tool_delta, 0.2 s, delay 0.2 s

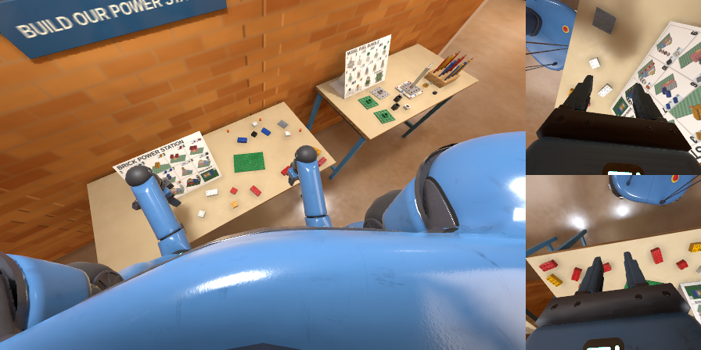R 154 765 341, -1 100 0, -86 -1 -51, 38. L -403 744 248, 0 100 1, -73 0 69, 70. Base. Camera 1710, 0 90 43, 100 0 0

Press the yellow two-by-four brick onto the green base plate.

R550485508501501490500 L521492518500501531500
